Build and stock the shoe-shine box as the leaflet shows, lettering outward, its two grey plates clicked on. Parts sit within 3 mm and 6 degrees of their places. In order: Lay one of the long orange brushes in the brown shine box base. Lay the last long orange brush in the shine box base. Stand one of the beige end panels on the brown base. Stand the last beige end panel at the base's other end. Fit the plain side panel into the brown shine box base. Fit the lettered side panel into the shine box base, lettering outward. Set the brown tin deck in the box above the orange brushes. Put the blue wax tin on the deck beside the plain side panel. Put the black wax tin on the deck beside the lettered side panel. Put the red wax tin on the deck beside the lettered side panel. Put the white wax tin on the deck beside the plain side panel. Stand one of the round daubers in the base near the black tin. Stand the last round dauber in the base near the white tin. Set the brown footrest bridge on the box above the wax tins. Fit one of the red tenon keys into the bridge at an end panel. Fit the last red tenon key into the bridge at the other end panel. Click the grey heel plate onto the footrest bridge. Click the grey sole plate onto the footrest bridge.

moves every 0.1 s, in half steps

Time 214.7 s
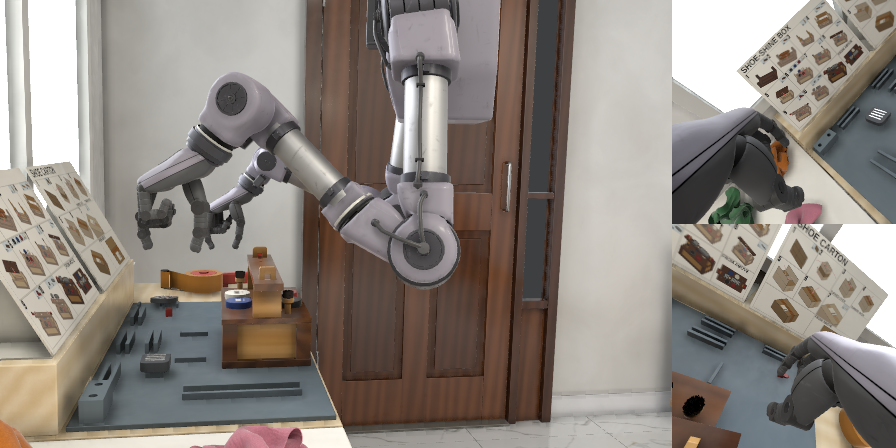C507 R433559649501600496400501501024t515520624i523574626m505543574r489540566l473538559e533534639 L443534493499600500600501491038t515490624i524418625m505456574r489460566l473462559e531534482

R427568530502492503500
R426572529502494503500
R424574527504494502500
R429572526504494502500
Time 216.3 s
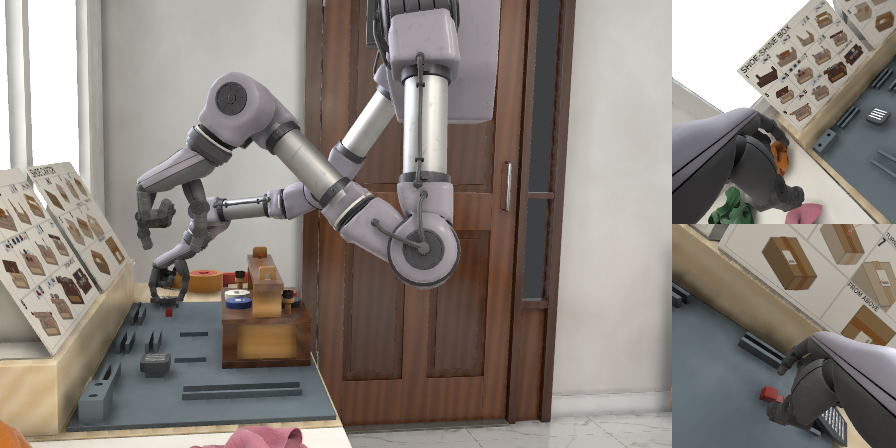C507 R399593662499600499401499490024t515520624i523574626m505543574r489540566l473538559e495522637 L443534493500600500600500491038t515490624i524418625m505456574r489460566l473462559e531534482

R499506498502504499500t500503500i500497500
R496512498502508499500t500505500i500494500
R496522498502508499500t500505500
R496528498502508499500t500504500i500494500
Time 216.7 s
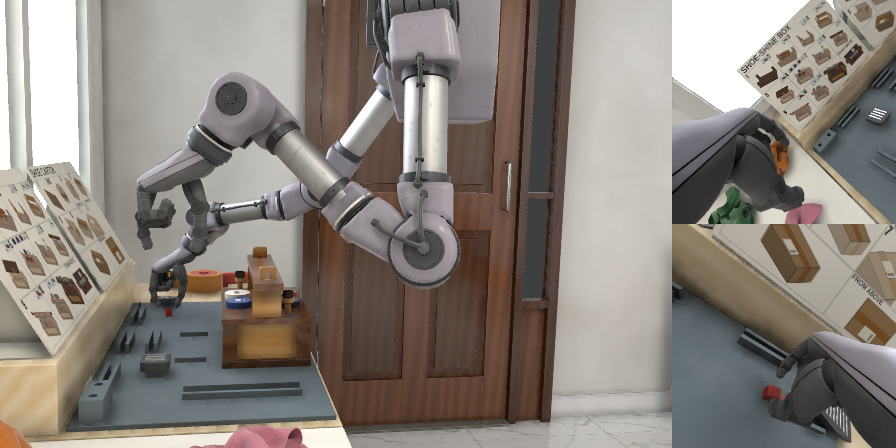C507 R399597662501600500400501495016t515524624i522568626m505543574r489540566l473538559e493522636 L443534493500600500600500491038t515490624i524418625m505456574r489460566l473462559e531534482

R499528498t500504500i500494500
R499522498t500504500i500494500
R500514500t500504500i500494500
R500508500t500504500i500494500
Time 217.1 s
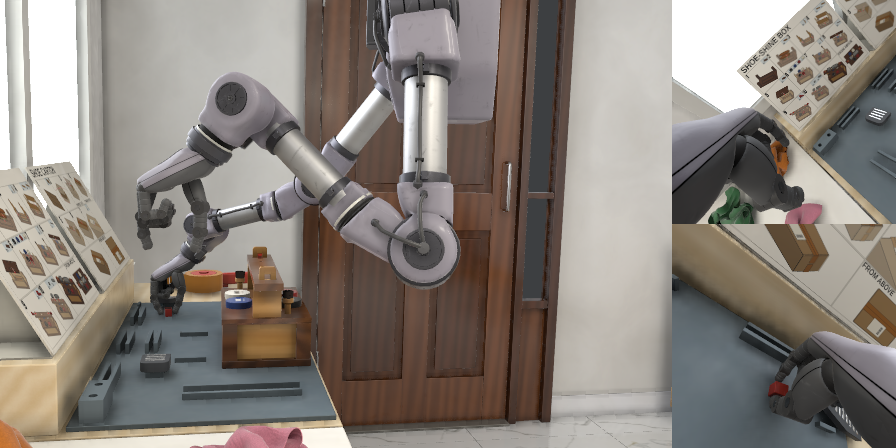C507 R398601662501600500400501496009t515528624i522562626m505543574r489540566l473538559e490520635 L443534493499600500600501491038t515490624i524418625m505456574r489460566l473462559e531534482

Rt500504500i500494500
Rt500504500i500494500
Rt500503499i500495498
Rt501509497i499490495m500500498r500500498l500500499
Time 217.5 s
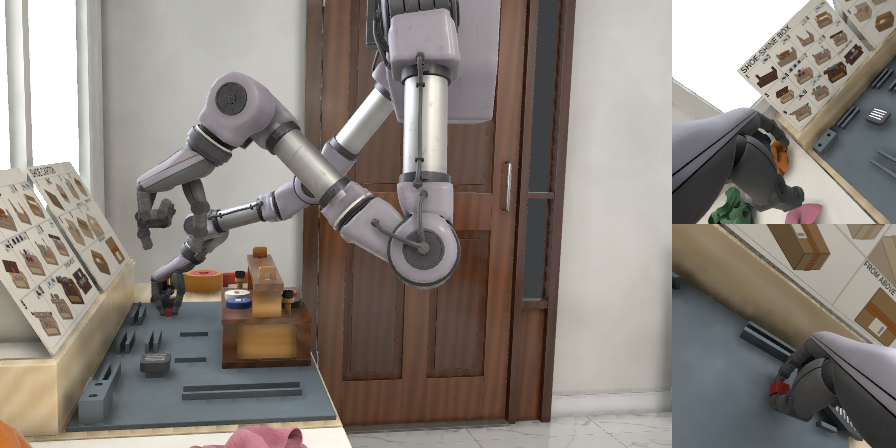C507 R398601662501600501400501496005t515530625i521557626m505543574r489540566l473538559e490520635 L443534493500600500600500491038t515490624i524418625m505456574r489460566l473462559e531534482

Rt502516495i499485493m500500497r500500497l500500497
Rt502518494i499484493m500500497r500500497
Rm500500497r500500497l500500498
Rm500500497r500500497l500500498
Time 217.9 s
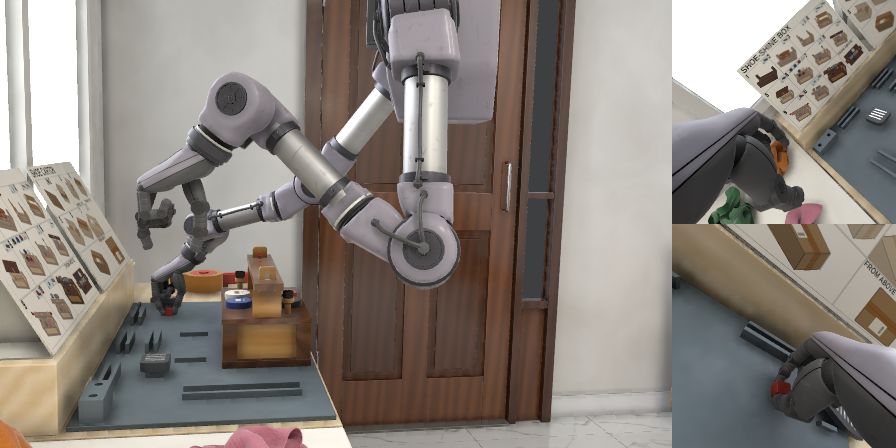C507 R399601662501600501400501496003t513532624i521556625m505543570r489540562l473538556e490520635 L443534493500600500600500491038t515490624i524418625m505456574r489460566l473462559e531534482

R500498500t505516495m500500497r500500497l500500498
R500488500i499484493m500500497r500500497l500500498
R504474499
R518454491m500500497r500501497l500501498
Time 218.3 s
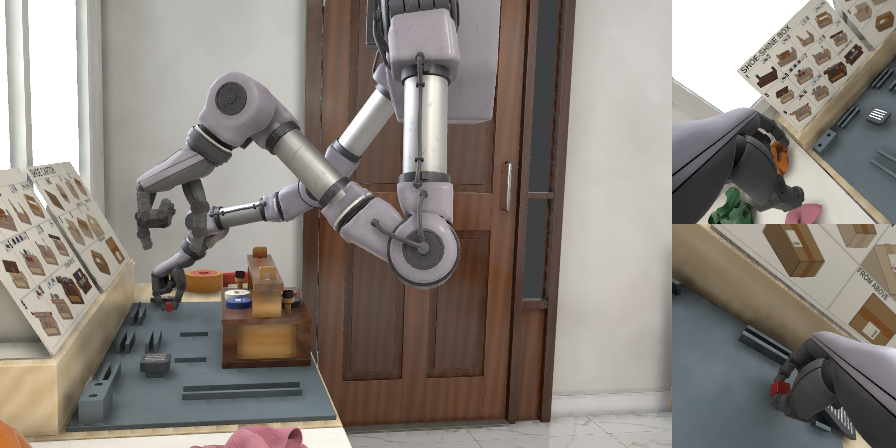C507 R399597662501600501400501496003t514532624i521556625m505544567r489540559l473538554e492521635 L443534493500600500600500491038t515490624i524418625m505456574r489460566l473462559e531534482

R531434481500502500500
R544420472498504501500m500500497l500501498
R551414467m500501498r500501499
R549420469497502500500
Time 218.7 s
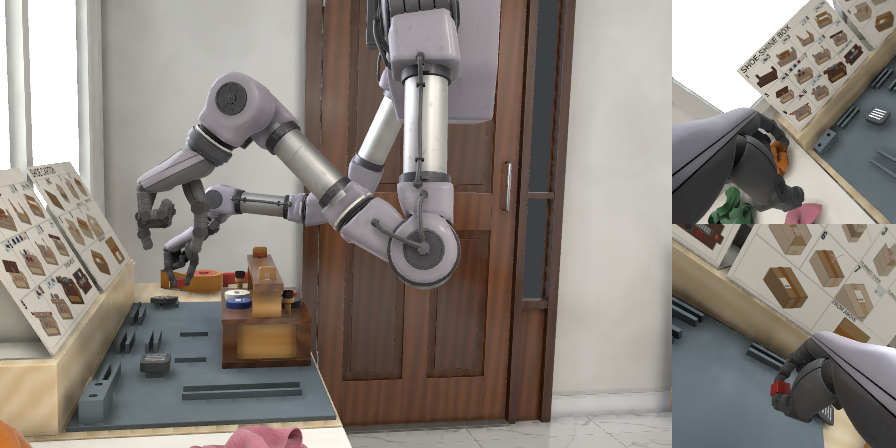C507 R409579656500600501400500498003t514532624i521556625m505544564r488541556l473539552e508530634 L443534493500600500600500491038t515490624i524418625m505456574r489460566l473462559e531534481

R543428471m500501499r500502499l500501499
R531450478499502498500
R520470487
hold
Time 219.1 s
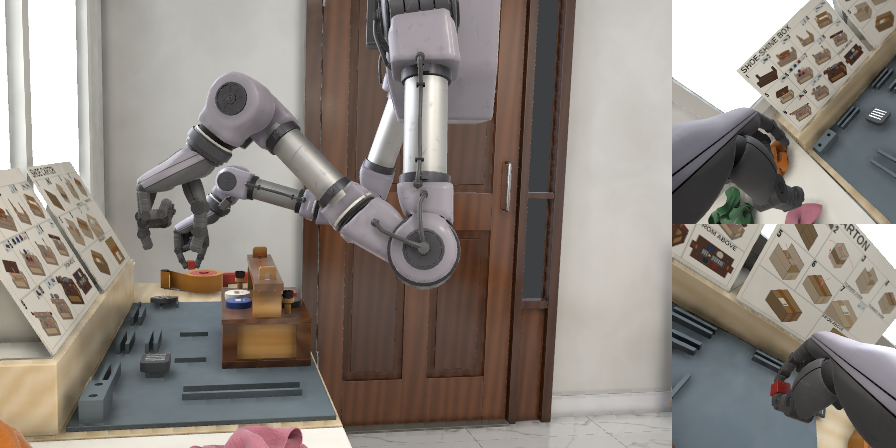C507 R415570651500600500400500500003t514532624i521556625m505545563r488543556l472540551e516533633 L443534493500600500600500491038t515490624i524418625m505456574r489460566l473462559e531534482

R502498499
hold
hold
B499501500
B497506500
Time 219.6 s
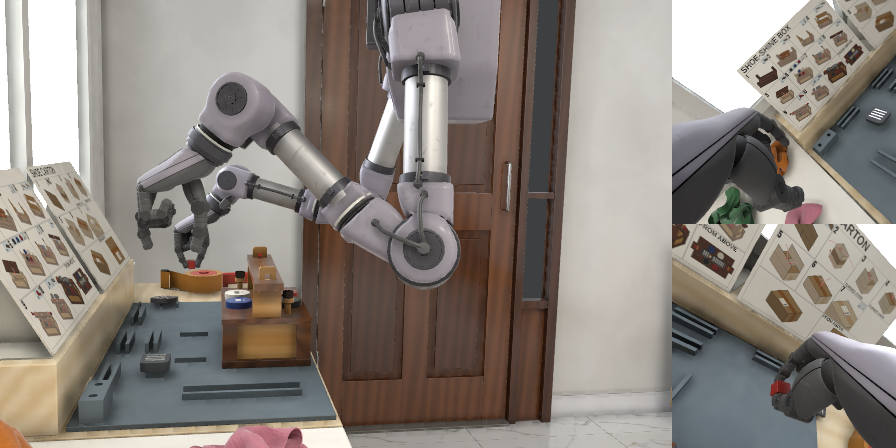C507 R415570651500600500400500500003t514532624i521556625m505545563r488543556l472540551e516533633 L443534493499600500600501491038t515490624i524418625m505456574r489460566l473462559e531534481

B493515500
B488526500
B484536500
Rt506516495 B480544500
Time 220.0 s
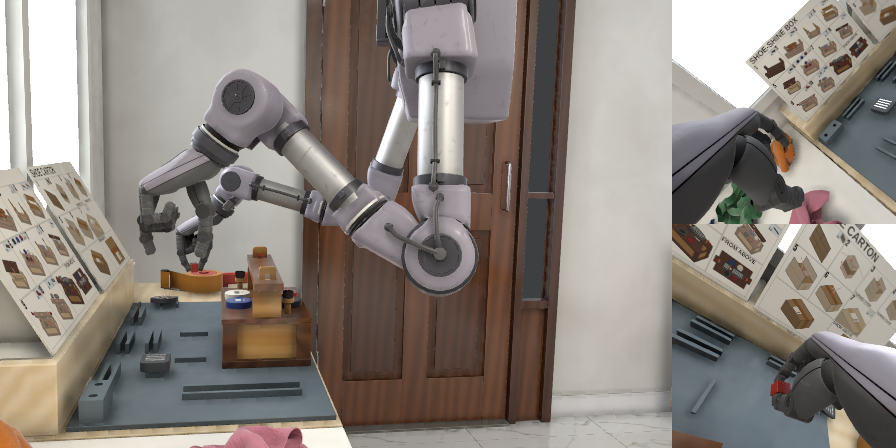C507 R419570641500600500400500500003t514532624i521556625m505545563r488543556l472540551e520533622 L446534482500600500600500491038t515490624i524418625m505456574r489460566l473462559e535534471

B476551499
B474555499
B473559500
B474558500
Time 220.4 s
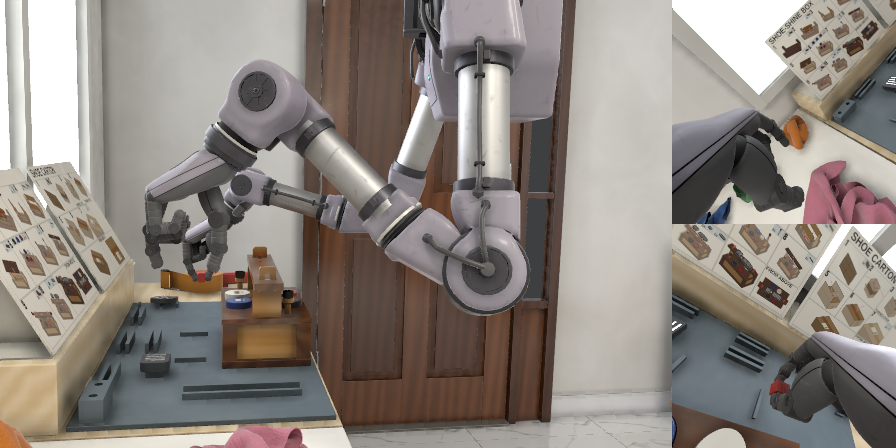C507 R429570613500600500400500500004t516532624i521556625m505545563r488543556l472540551e529533598 L457534454500600500600500491038t515490624i524418625m505456574r489460566l473462559e544534446

B474558499
B475554499
B477549500
B481541500
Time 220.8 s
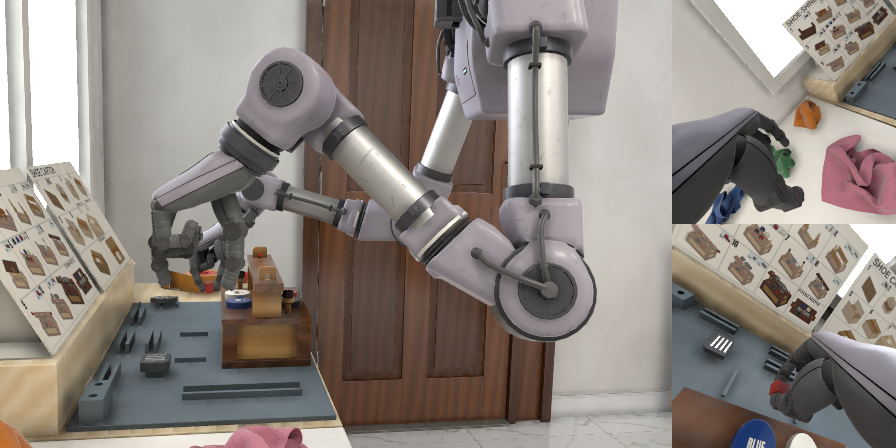C507 R438570589500600500400500500004t516532624i521556625m505545563r488543556l472540551e538533573 L465534430500600500600500491038t515490624i524418625m505456574r489460566l473462559e552534421

Rt503517494 B485533500
B489524500
B494513500
hold
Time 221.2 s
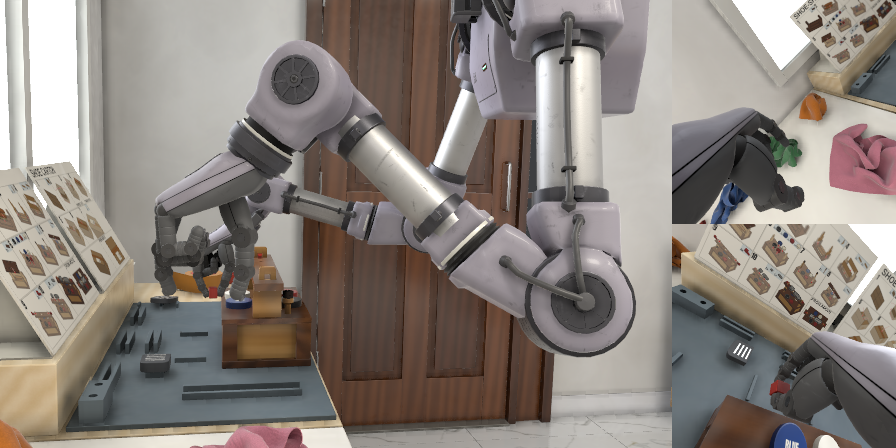C507 R441570579500600500400500500004t516532624i521556625m505545563r488543556l472540551e542533561 L468534421500600500600500491038t515490624i524418625m505456574r489460566l473462559e557534410

hold
hold
hold
hold
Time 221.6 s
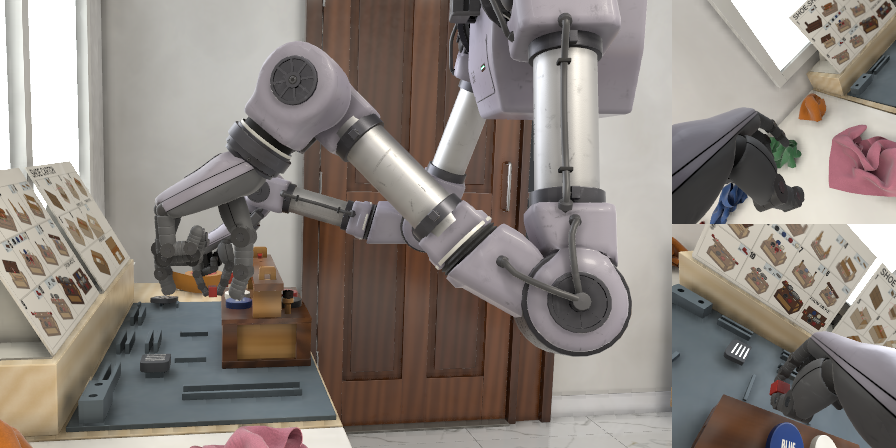C507 R441570580500600500400500500004t516532624i521556625m505545563r488543556l472540551e542533562 L468534422500600500600500491038t515490624i524418625m505456574r489460566l473462559e556534410

hold
R500490500
R501478494
R501462479
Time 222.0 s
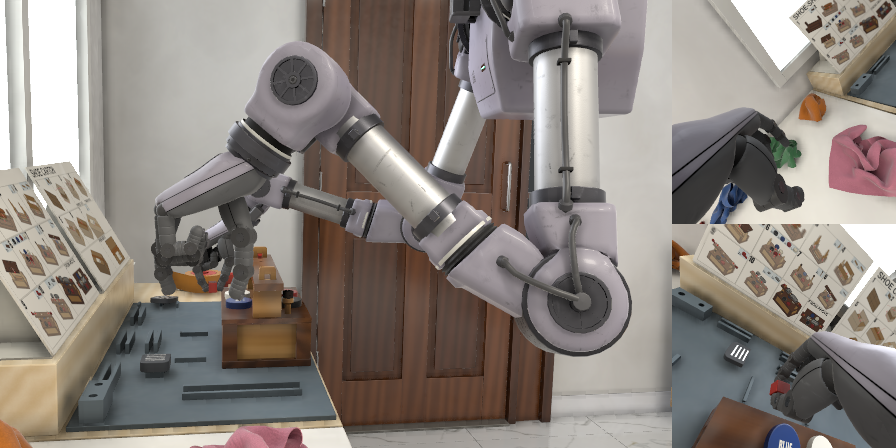C507 R441567579500600500400500500004t516532624i521556625m505545563r488543556l472540551e542533561 L468534422500600500600500491038t515490624i524418625m505456574r489460566l473462559e556534410

R504452461500502500500
R514450438
R525454422498502501500
R545462421498504501500
